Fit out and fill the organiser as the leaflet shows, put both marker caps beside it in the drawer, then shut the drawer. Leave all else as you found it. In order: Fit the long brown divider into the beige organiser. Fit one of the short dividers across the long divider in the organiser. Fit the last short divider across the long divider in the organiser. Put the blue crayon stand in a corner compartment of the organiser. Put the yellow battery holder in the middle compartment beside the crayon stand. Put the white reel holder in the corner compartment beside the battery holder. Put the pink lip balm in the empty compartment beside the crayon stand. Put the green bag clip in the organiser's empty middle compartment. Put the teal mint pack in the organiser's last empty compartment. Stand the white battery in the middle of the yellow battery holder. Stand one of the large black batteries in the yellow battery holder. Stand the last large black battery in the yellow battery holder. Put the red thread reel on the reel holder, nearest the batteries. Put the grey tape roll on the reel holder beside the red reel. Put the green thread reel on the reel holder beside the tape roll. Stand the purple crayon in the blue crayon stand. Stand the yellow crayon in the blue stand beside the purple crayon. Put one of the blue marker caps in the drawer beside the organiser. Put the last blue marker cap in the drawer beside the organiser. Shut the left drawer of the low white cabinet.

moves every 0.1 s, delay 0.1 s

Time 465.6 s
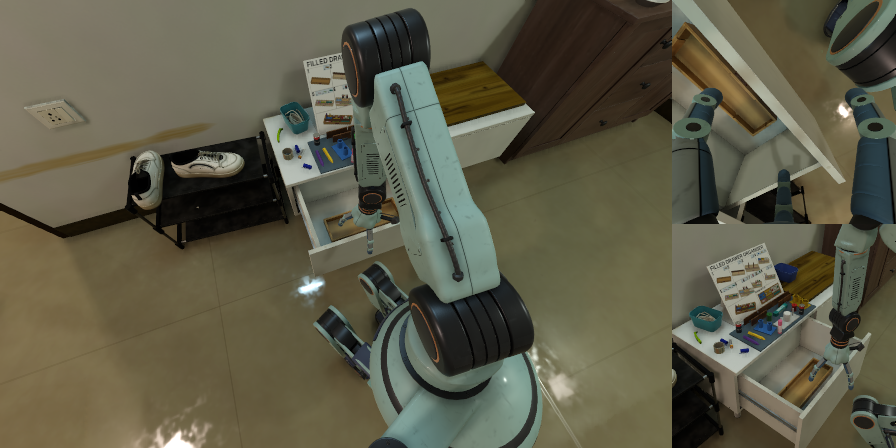C562 R524704352500600500426500432142t500418647i571541647m429541647e516555343

hold
B502498496
B505492486
B510485472
B515478459
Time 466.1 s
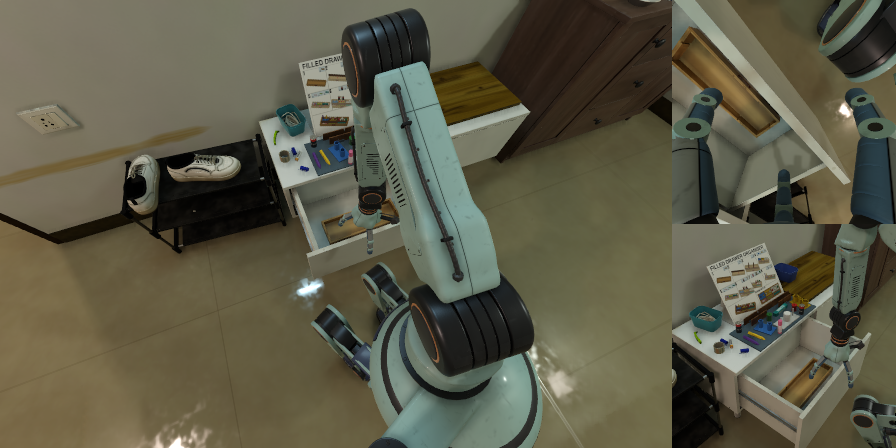C562 R524704352500600500426500432142t500418647i571541647m429541647e515555342

B519472450
B521468443
B522467441
B521467441
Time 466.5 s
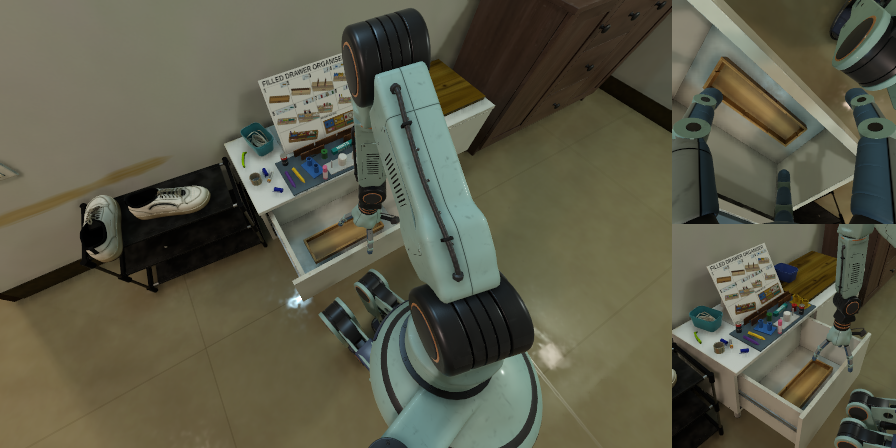C562 R524704352500600500426500432142t500418647i571541647m429541647e514555340

B520469445
B517473451
B513480463
B509487475
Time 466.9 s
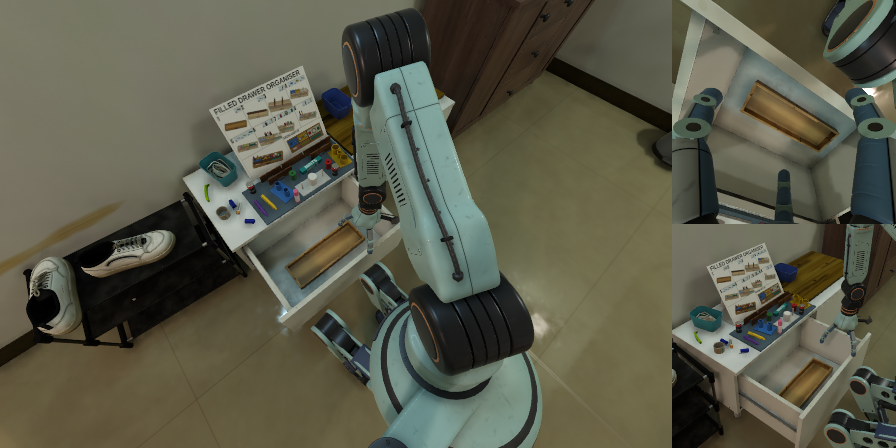C562 R524704351500600500426500432142t500418647i571541647m429541647e515555341

B505494488
hold
hold
hold
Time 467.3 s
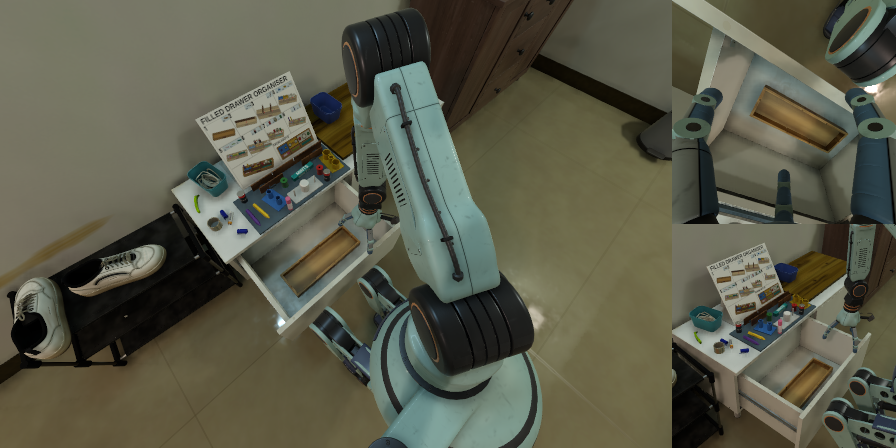C562 R524704352500600500426500432142t500418647i571541647m429541647e516555343

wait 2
R500499500
Re500499498
Re500500496
Re500500495
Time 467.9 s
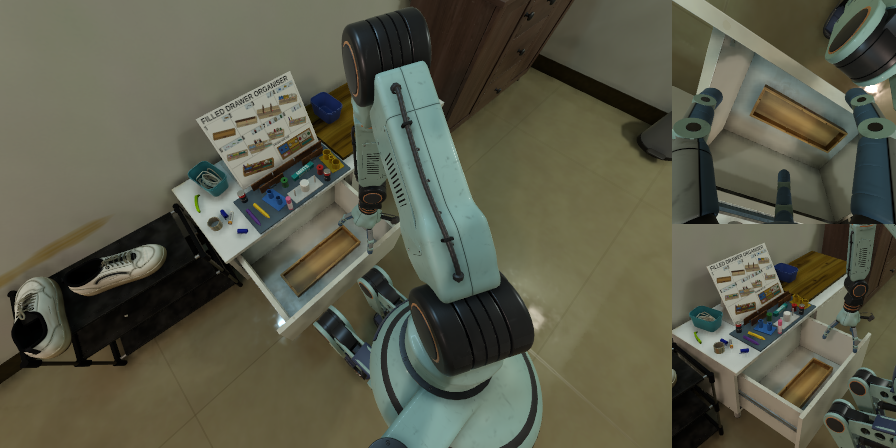C562 R524703352500600500426500432142t500418647i571541647m429541647e516554343

Re501500495
Re501501495
R500501500e501501496
hold
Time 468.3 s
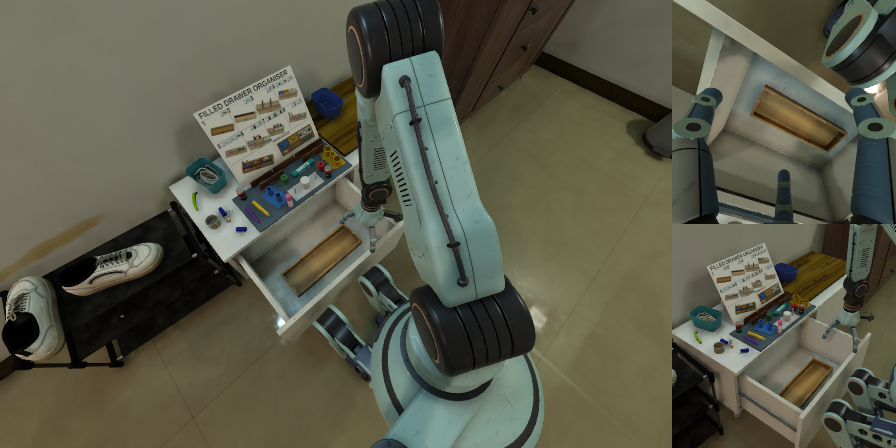C562 R525697351500600500427500432142t500418647i571541647m429541647e518548339

hold
hold
hold
hold
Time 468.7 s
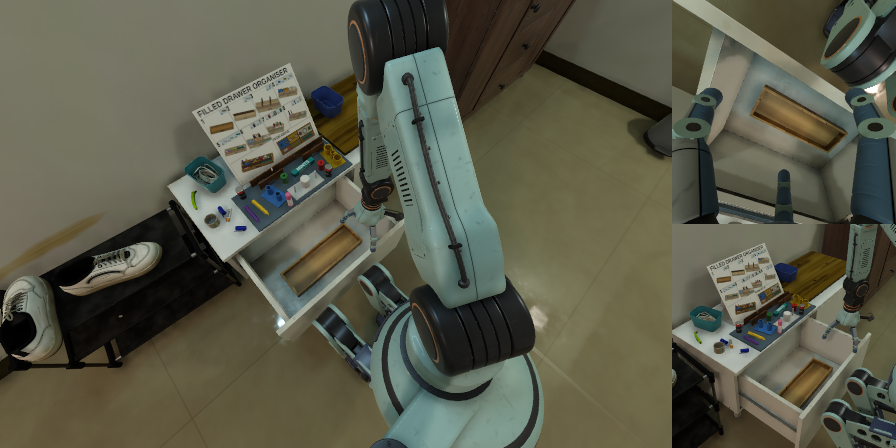C562 R525695350500600500426500432142t500418647i571541647m429541647e518547338

R500496500t500512500i490494500m510494500
R500490499500501500500
R500477499503504498500t500510499i491495499m509495499
R498466502506508497500t500506499i491495499m509495499
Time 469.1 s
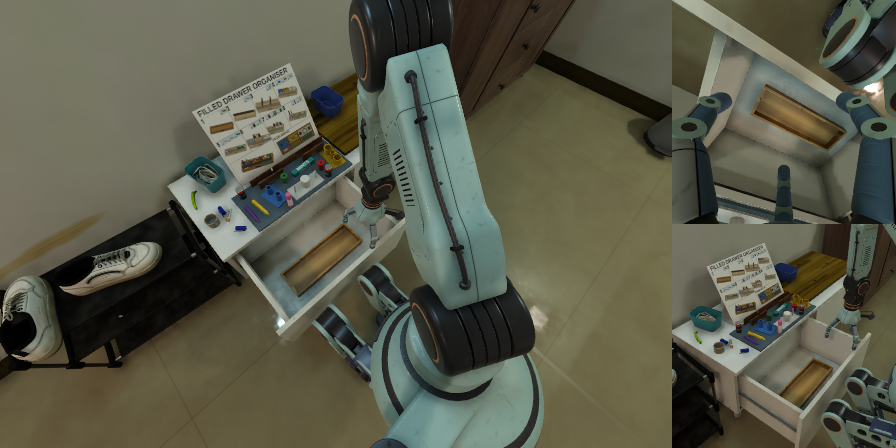C562 R525692350500600501425501433125t500429647i561535647m439535647e518545337

R488466510510512495500t500506500i490495500m510495500
R476472520514515494500t500506500i490494500m510494500
R467481528514516495500t500506500i489494500m511494500
R463490533513515497500t500507500i490494500m510494500
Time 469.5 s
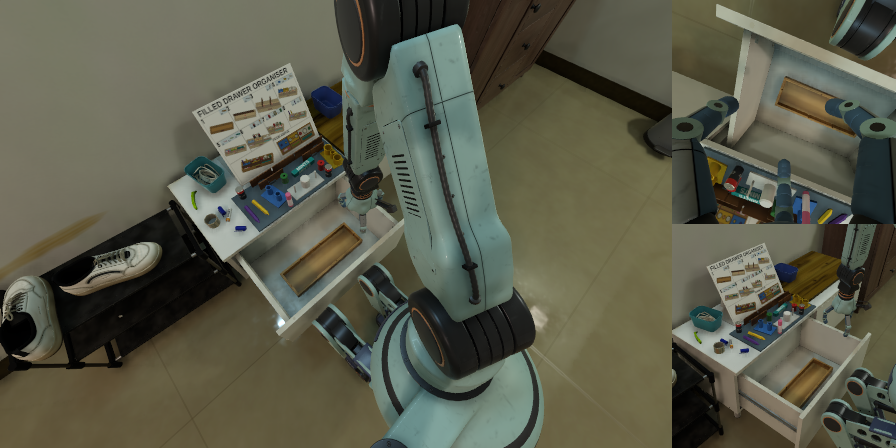C562 R518678357509598518415517451103t500437647i550529647m450529647e514533325

R461496536512516498500t500508500i490494500m510494500
R460497537511517500500t500509500i490494500m510494500
R460498537510518501500t500509500i490494500m510494500
R460499537509519502500t500509500i490494500m510494500
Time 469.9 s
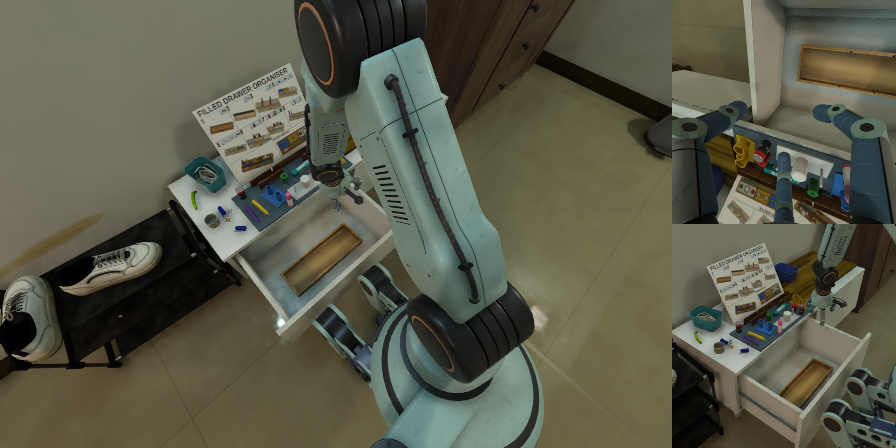C562 R502676373518594530406525478077t500447646i538522647m462522647e505536323

R461500536509519503500t500511500i490494500m510494500
R461500537509520504500t500512500i489494500m511494500
R461500537507522506500t500512500i489494500m511494500
R460500537506522508500t500512500i489494500m511494500
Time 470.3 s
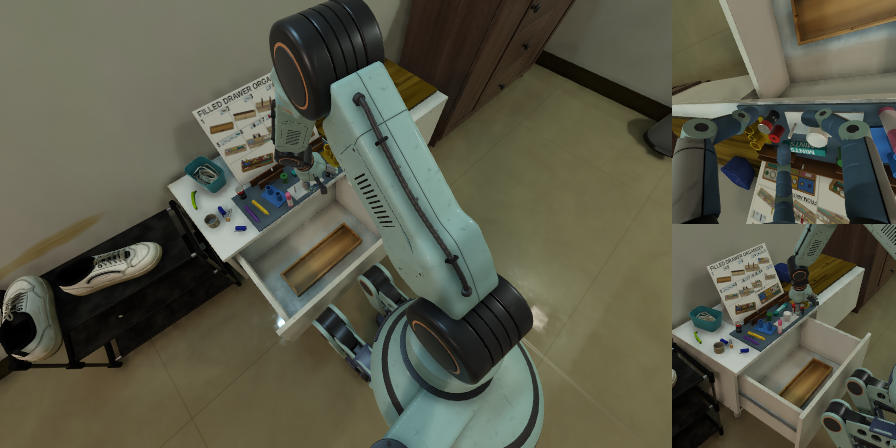C562 R484676389524591535403521511049t500461647i525515647m475515647e497545326

R462501537506522509500t500512500i495497500m505497500
R461501538505523510500t500512500i496497500m504497500
R461501538504523512500t500506500i498499499m502499499
R462502537503523514500t500506497i488493495m512493495
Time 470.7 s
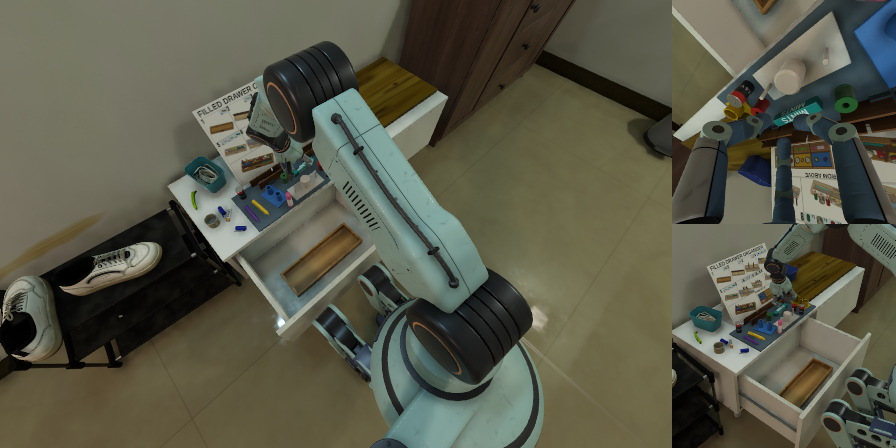C562 R467676405523591533411506545027t500476647i518510647m482510647e491559331

R464505536501523516500t500505500i499499500m501499500
R468509533500521516500t500507498i493496497m507496497
R481514521499514511500t500514494i485492491m515492491
R494516508499507506500t500499501i504502502m496502502
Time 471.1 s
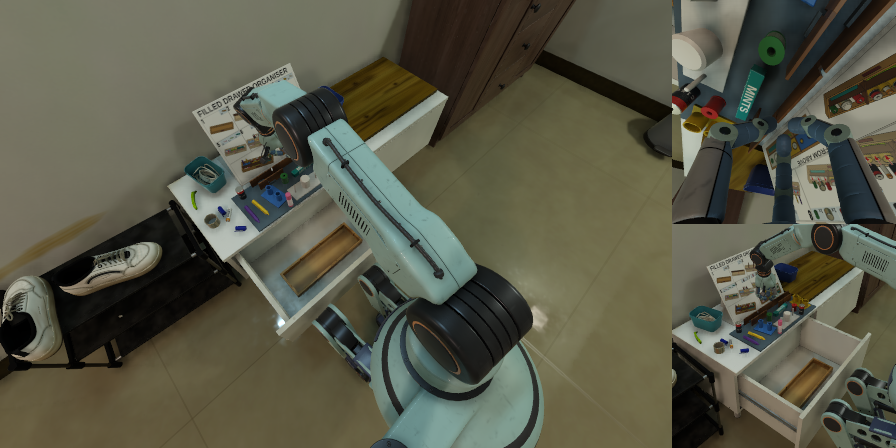C562 R453679419514595527431490572011t500484645i510506644m490506644e489580337

R500511502
Rt500493504
hold
hold
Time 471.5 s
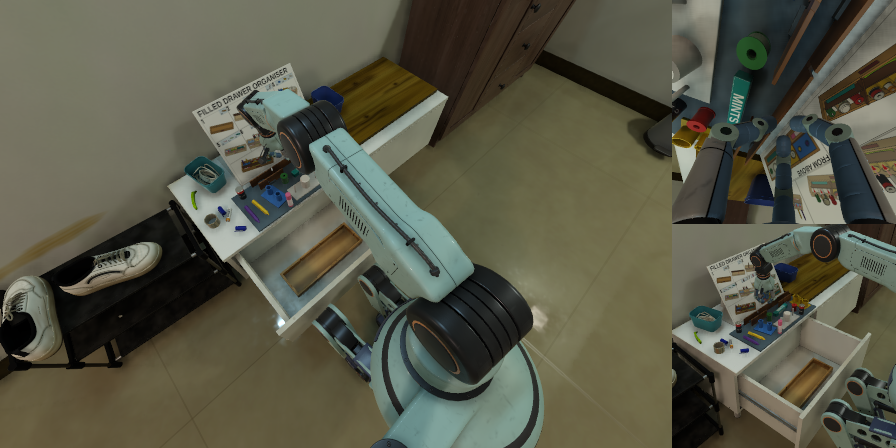C562 R452683420511596526434488574019t500482646i515508647m485508647e490587339

hold
Rm500501500
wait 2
R503503501500501500500
R505506503
R505512503
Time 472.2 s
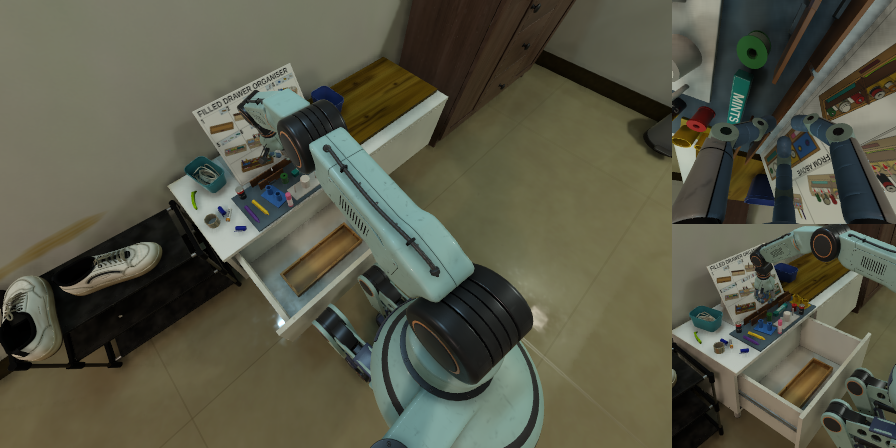C562 R453683420511596526434488574021t500481647i516509647m484509647e490587339

R504515502500501499500
R502513501
R500509500500500500500
R500505500
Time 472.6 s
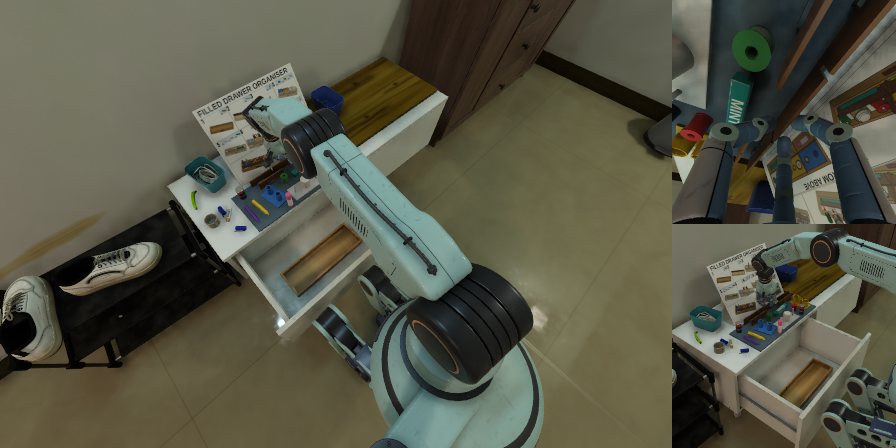C562 R454689421513596526435488575021t500481647i516509647m484509647e490592340

hold
hold
hold
Rt500505500i495498500m505497500
R500501499
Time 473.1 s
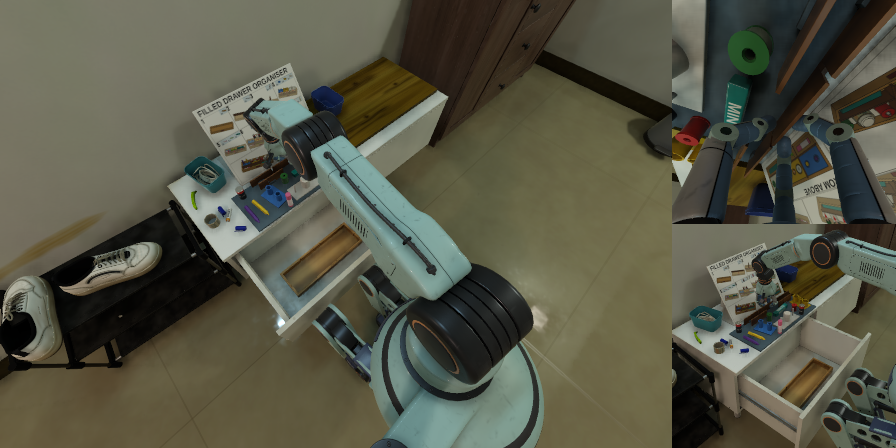C562 R454690421512596526435488575021t500481647i516509647m484509647e490593340

Rt500505500i495497500m505497500
Rt500505500i495497500m505497500
Rt500505500i495497500m505496500
Rt500505500i500500499m506496499
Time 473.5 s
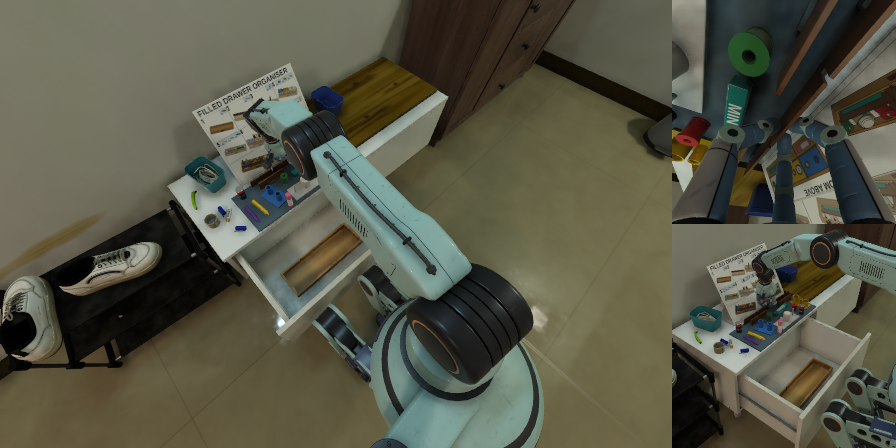C562 R454690421512596526435488575009t500488647i511506647m489507647e490593340

Rt500501500i498498499
Rt500509495i487491492m512492492
Rt500518489i477485484m521486484
Rt500524484i473483477m526482477
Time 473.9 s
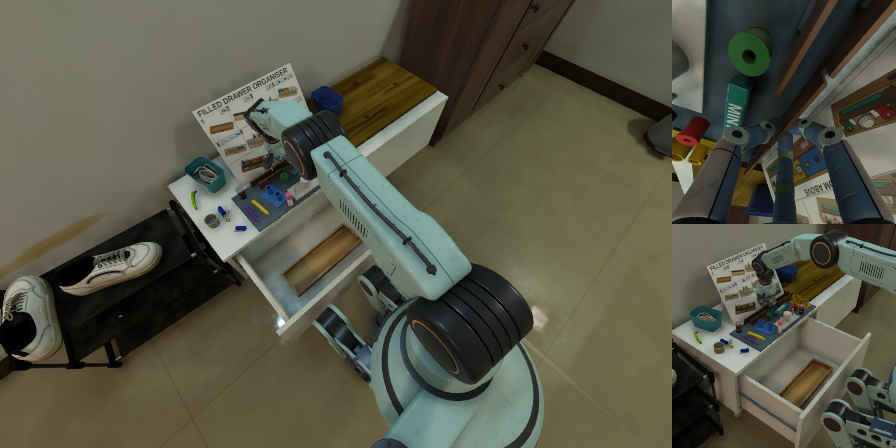C562 R454690421512596526435488575003t500490647i508506647m494506647e490593340

Rm524483478
Ri475483479m526483477
Ri474483478
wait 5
R500499499
hold
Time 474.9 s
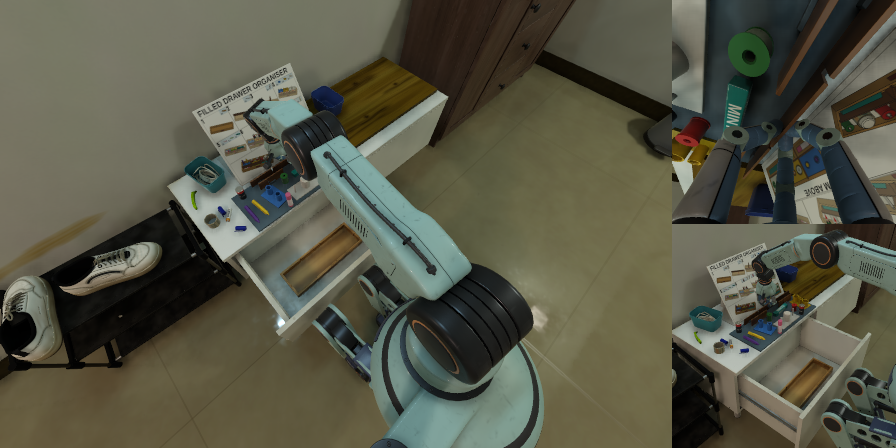C562 R454690421512596526435488575000t500491646i505505646m495505646e490593340

hold
hold
R500491500
R500480499500500501500
R500465500500499505500
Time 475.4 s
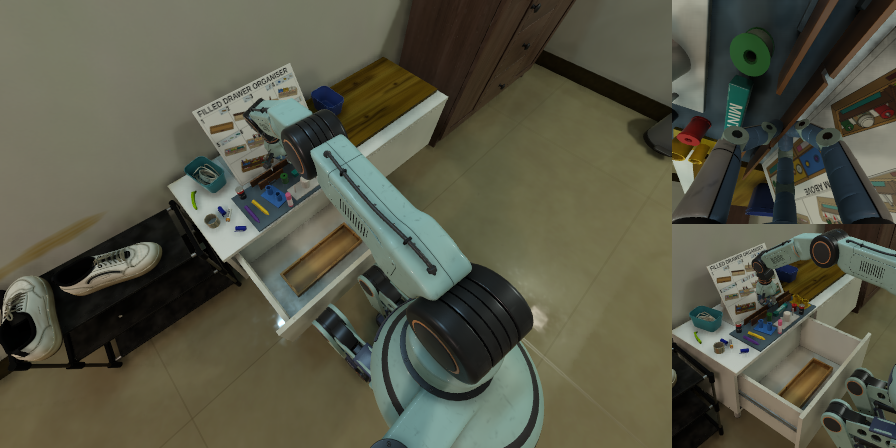C562 R454689421512596526435488575000t500491646i505505646m495505646e490591340

R502455498499498508500
R506453489497498510500
R511457478495498511500
R516470466494499509500
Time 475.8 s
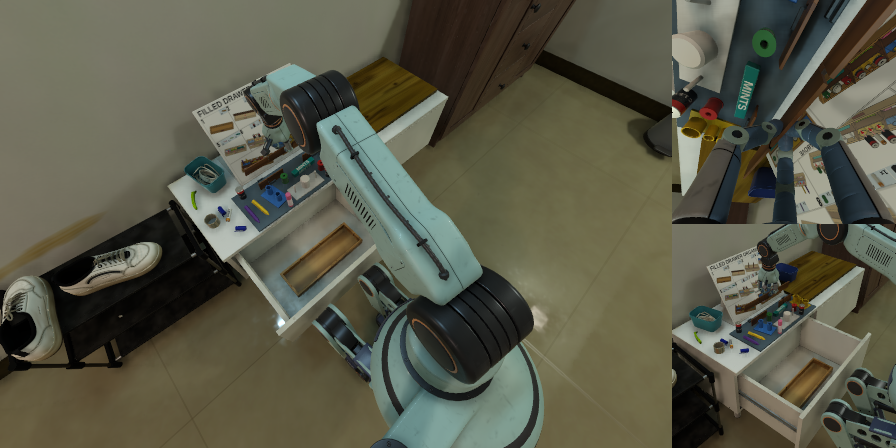C562 R455671419501597525435482574000t500491646i505505646m495505646e494570338

R519480456493499508500
R520489452493500506500
R521494450493501505500
R521497450494501504500
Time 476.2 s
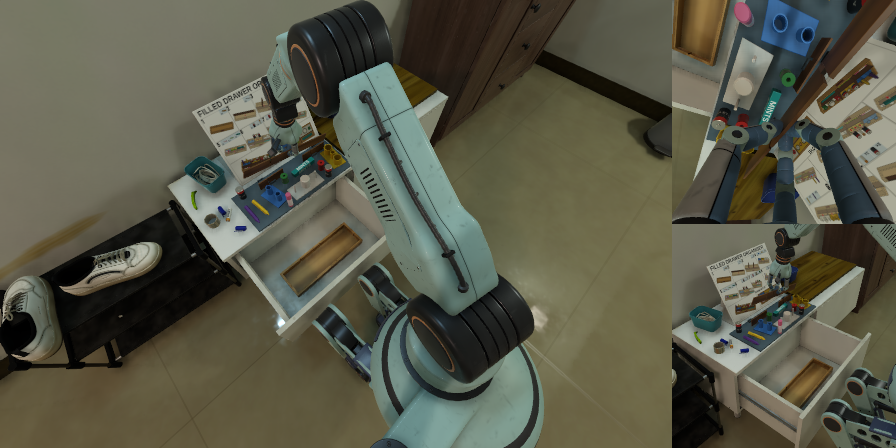C562 R462661401489598517436480574000t500491646i505505646m495505646e501546330

R521499450494501503500
R521501449495501502500
R521504450495501502500
R520507451496502501500
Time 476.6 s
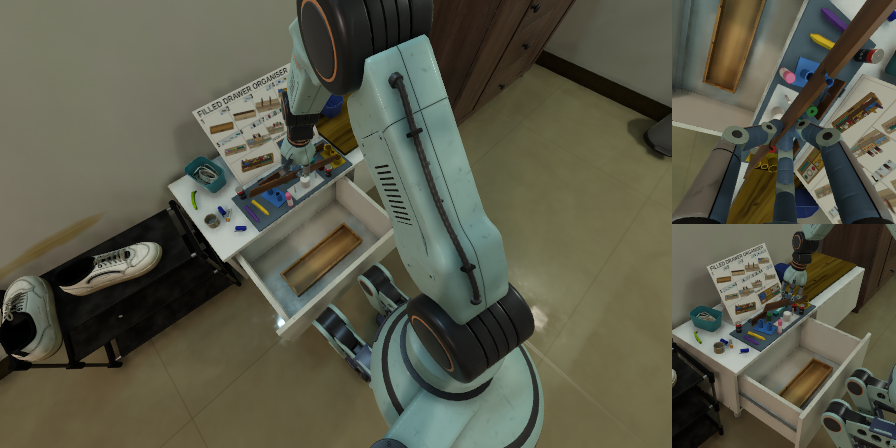C562 R471661379484598510439482577000t500491646i505505646m495505646e506533321

R520511452497502500500
R519518453497501498500
R518525456497501497500
R515533463498501496500
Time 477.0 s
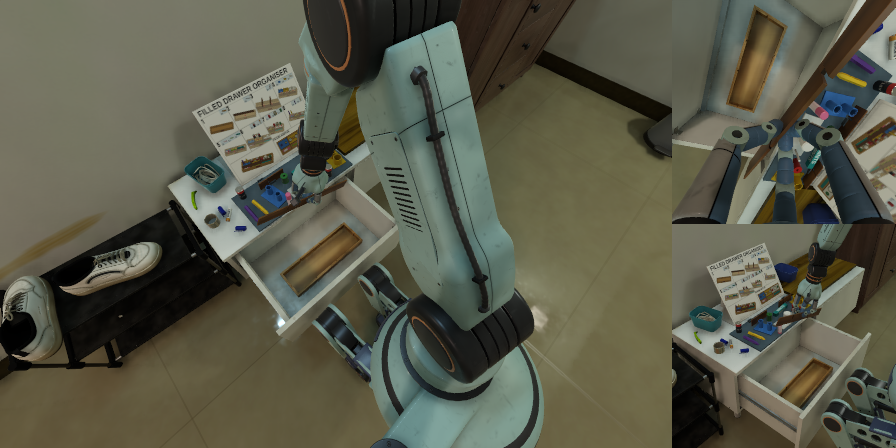C562 R480666357484598506441485579000t500491646i505505646m495505646e508528316

R512541470498500494500
R508548480499500493500
R504552488500499493500
R502553494501498493500
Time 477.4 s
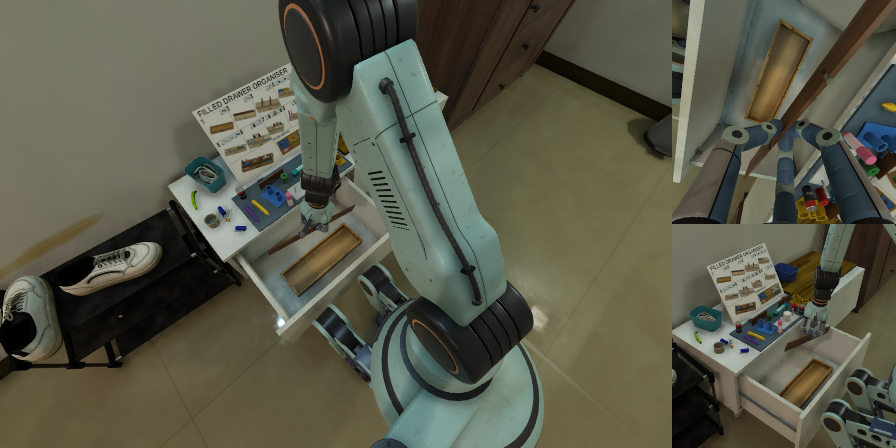C562 R485683344492600504440492580000t500491646i505505646m495505646e501537321

R500553498502498493500
R499552500502499493500
R498551500503498493500
R498550500503497493500
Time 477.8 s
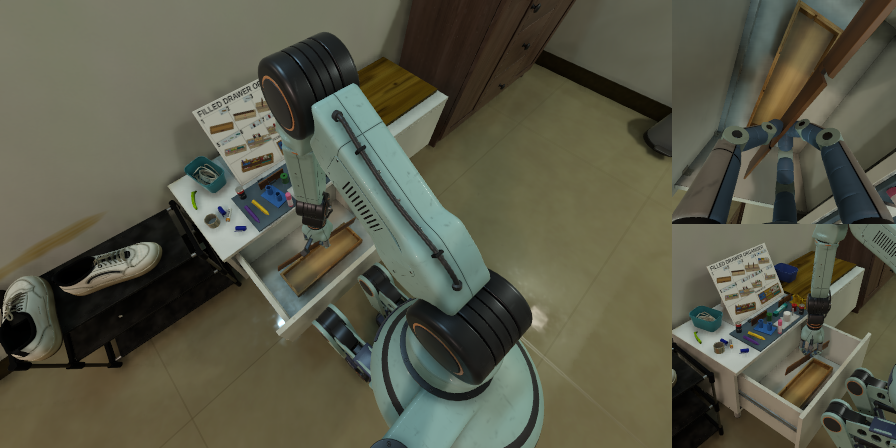C562 R486707342502600506438496578000t500491646i505505646m495505646e490558330

R498553500504498492500
R498552501504498493500
R498549501504497494500
R498538501504498496500
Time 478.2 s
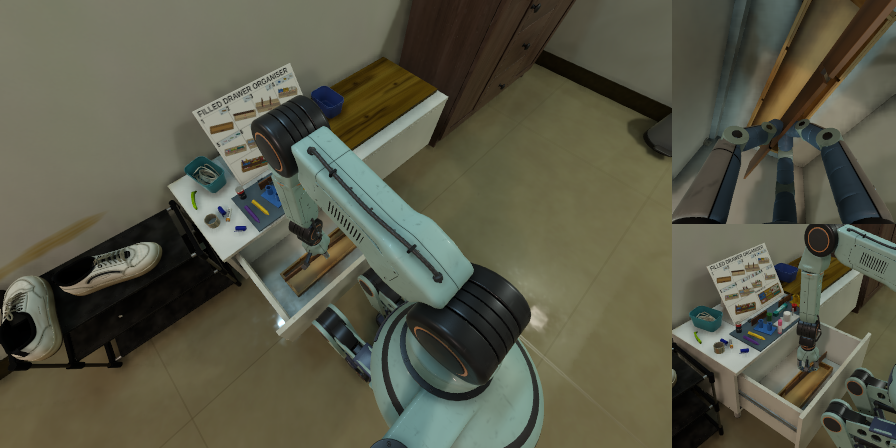C562 R486730342513599511435500576000t500491646i505505646m495505646e481582331

R498526500
R498512500
hold
R500499501500500500500
